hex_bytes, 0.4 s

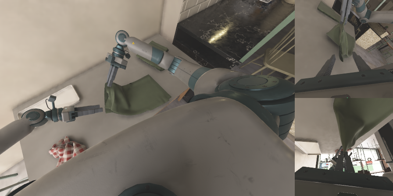R -229 499 326, -39 61 -69, 77 -20 -61, 5. L -291 565 195, 80 49 34, 60 -66 -46, 71. Base. Head -28 65. Camera 688, 0 91 42, 100 0 0

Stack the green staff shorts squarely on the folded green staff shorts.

800800800800800800FFF8038059DD800800800710800800800800800
